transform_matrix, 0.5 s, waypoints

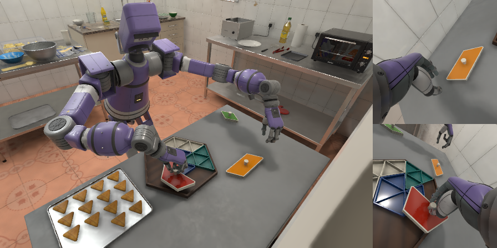R 544 -135 966, 1 0 -100, 55 84 1, 12, tips 15 31 124, 24 58 125, 6 57 125, -10 43 56. L 688 288 998, -1 0 -100, -87 49 0, 34, tips 15 -22 124, 24 -71 126, 7 -71 125, -10 -40 66. Base. Camera 948 -449 1602, -58 53 -62, 66 75 2
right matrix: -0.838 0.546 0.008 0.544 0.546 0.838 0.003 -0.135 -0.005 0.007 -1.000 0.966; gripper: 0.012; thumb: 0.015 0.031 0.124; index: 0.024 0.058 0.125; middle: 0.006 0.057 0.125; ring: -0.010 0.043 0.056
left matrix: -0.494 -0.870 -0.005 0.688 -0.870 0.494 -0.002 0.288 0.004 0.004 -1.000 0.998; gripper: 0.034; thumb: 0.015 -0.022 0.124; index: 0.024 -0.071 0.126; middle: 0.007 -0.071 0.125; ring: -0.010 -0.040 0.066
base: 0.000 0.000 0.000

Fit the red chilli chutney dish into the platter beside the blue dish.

right matrix: -0.958 0.288 -0.003 0.482 0.288 0.958 0.003 -0.164 0.004 0.002 -1.000 0.960; gripper: 0.000; thumb: 0.016 0.041 0.121; index: 0.023 0.052 0.123; middle: 0.005 0.052 0.123
left matrix: -0.491 -0.871 -0.005 0.688 -0.871 0.491 -0.002 0.287 0.005 0.004 -1.000 0.998
